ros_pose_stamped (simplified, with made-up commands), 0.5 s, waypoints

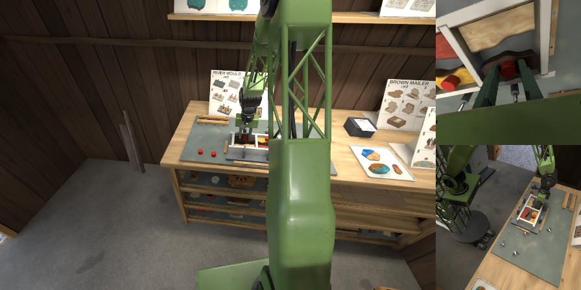R 734 -76 913, 0 0 -100, 28 96 0, 38. Base. Camera 23 182 1534, 73 -11 -67, -15 -99 0
pose: {position: {x: 0.7344, y: -0.0755, z: 0.9125}, orientation: {x: 0.141, y: 0.990, z: 0.000, w: 0.001}}
gripper: {position: 0.0376}
base: {forward: 0.0000, left: 0.0000, turn_left: 0.000}

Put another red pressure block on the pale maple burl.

pose: {position: {x: 0.7298, y: -0.0274, z: 0.9558}, orientation: {x: 0.089, y: 0.996, z: 0.000, w: 0.002}}
gripper: {position: 0.0475}
base: {forward: 0.0000, left: 0.0001, turn_left: 0.000}
